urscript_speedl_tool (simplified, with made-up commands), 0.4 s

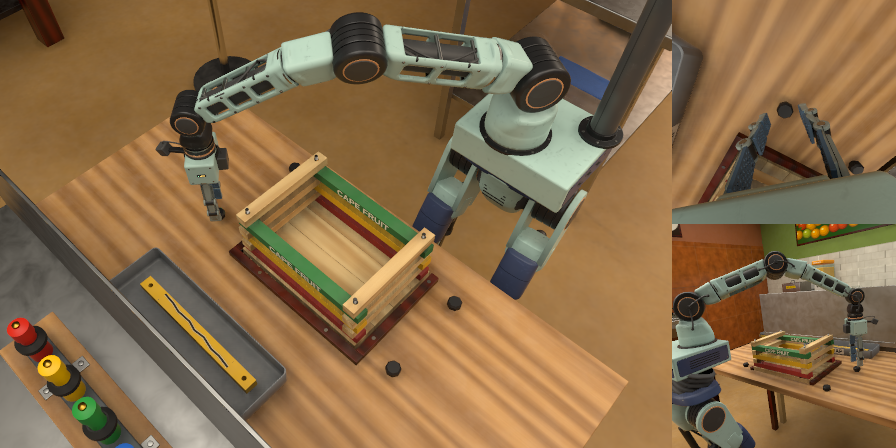R -285 1097 844, 0 100 0, -8 0 100, 52. Base. Camera 1154, -1 81 58, 100 1 0

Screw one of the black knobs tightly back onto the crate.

speedl(in_tool([0.000, 0.003, 0.049, 0.00, 0.00, 0.00]), a=5)
rq_move(159)
set_base([0.000, 0.000, 0.000])
